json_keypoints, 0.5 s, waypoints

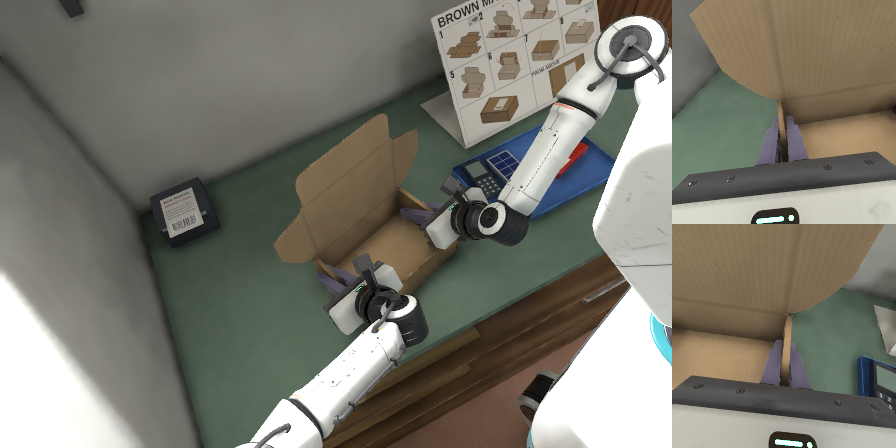R 548 -98 28, 80 -1 -60, -2 -100 0, 9. L 557 131 44, 84 -3 -55, -4 -100 -1, 10. Base. Camera 146 326 833, 50 -30 -81, -67 -72 -15
{"right": {"points": [451.2, -96.3, 99.5, 547.8, -83.2, 27.9, 547.2, -112.6, 27.9]}, "left": {"points": [457.2, 135.2, 110.3, 556.8, 116.1, 44.4, 558.1, 146.3, 44.5]}, "base": [0.0, 0.0, 0.000]}

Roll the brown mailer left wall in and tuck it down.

{"right": {"points": [448.6, -95.5, 88.3, 548.2, -83.0, 21.0, 547.8, -110.7, 21.0]}, "left": {"points": [460.7, 137.5, 105.5, 559.1, 118.7, 38.0, 560.5, 146.1, 38.0]}}
